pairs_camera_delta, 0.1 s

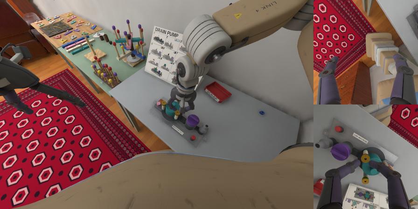R 100 23 482, 2 53 84, -97 -19 14, 19, tips 0 -21 144, 0 15 144. L -300 8 306, 2 54 84, 99 -13 6, 126, tips 0 75 146, 0 -74 147. Base. Camera 566, -2 -54 -84

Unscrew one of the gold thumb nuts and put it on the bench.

R: position x=+1 y=+1 z=+2 rotation rx=+0.2 ry=+3.9 rz=+6.4 grip=+17 thumb thumb_x=+0 thumb_y=-6 thumb_z=+1 index index_x=+0 index_y=+11 index_z=+2 | L: position x=+0 y=+0 z=+0 rotation rx=+0.0 ry=+0.0 rz=-0.1 | base forward=+0 left=+0 turn_left=+0.0
